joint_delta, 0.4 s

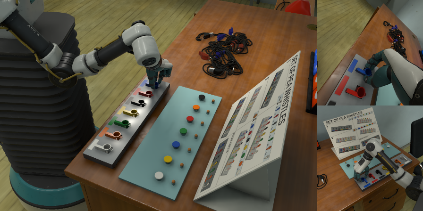R joints 29 -5 100 32 -108 -52, 502 -99 43, -3 2 -100, 37 93 0, 22, tips 15 28 125, 25 65 126, 7 66 125, -10 42 57, -22 42 52. Torso joints 282. Camera 570 -971 701, -5 75 -66, 100 7 0

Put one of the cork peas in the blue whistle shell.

R549511452468555575498t500502499i499499499m500500500r500498509l501497507
